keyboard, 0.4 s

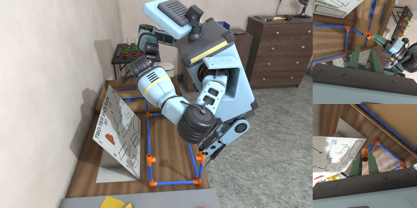R -87 550 1033, -22 94 -27, 61 35 71, 15. L -77 457 869, -3 71 71, -3 -71 71, 26. Base. Camera 770, -2 55 83, 100 3 0

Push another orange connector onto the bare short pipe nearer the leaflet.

R> d4 f1 s1 x15
